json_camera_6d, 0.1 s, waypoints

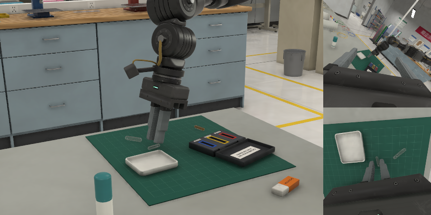R -13 62 967, -19 97 14, -60 -23 76, 16. L 280 -114 637, -84 -8 54, 47 -61 64, 110. Camera 1184, -2 -95 -30
{"right": {"position": [-0.013, 0.062, 0.967], "rotation": [-0.775, -0.058, -0.630, -0.603, -0.229, 0.764], "gripper": 0.016}, "left": {"position": [0.280, -0.114, 0.637], "rotation": [-0.275, -0.789, -0.550, 0.471, -0.609, 0.638], "gripper": 0.110}}

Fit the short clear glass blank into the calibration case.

{"right": {"position": [-0.015, 0.068, 0.969], "rotation": [-0.775, -0.061, -0.629, -0.603, -0.229, 0.764], "gripper": 0.016}, "left": {"position": [0.280, -0.114, 0.637], "rotation": [-0.274, -0.789, -0.549, 0.471, -0.608, 0.639], "gripper": 0.110}}
